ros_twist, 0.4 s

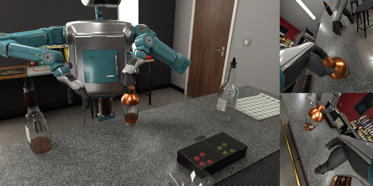R 425 -82 131, 0 0 -100, 59 80 0, 85, tips 15 -3 125, 21 97 126, 4 96 126. L 408 147 187, 0 0 -100, -80 59 0, 36, tips 14 -19 124, 20 -70 125, 3 -70 125. Base. Camera 1238 104 496, -92 10 -37, 11 99 0

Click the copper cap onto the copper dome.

right_twist: {linear: {x: 0.000, y: 0.000, z: 0.000}, angular: {x: 0.00, y: 0.00, z: 0.00}}
right_gripper: {position: 0.085}
right_thumb: {thumb_x: 0.000, thumb_y: 0.000, thumb_z: 0.000}
right_index: {index_x: 0.000, index_y: 0.000, index_z: 0.000}
right_middle: {middle_x: 0.000, middle_y: 0.000, middle_z: 0.000}
left_twist: {linear: {x: 0.000, y: -0.001, z: -0.021}, angular: {x: 0.00, y: 0.00, z: 0.00}}
left_gripper: {position: 0.036}
left_thumb: {thumb_x: -0.012, thumb_y: 0.111, thumb_z: 0.040}
left_index: {index_x: 0.000, index_y: -0.072, index_z: 0.025}
left_middle: {middle_x: -0.004, middle_y: -0.040, middle_z: 0.012}
cmd_vel: {linear: {x: 0.000, y: 0.000}, angular: {z: 0.000}}
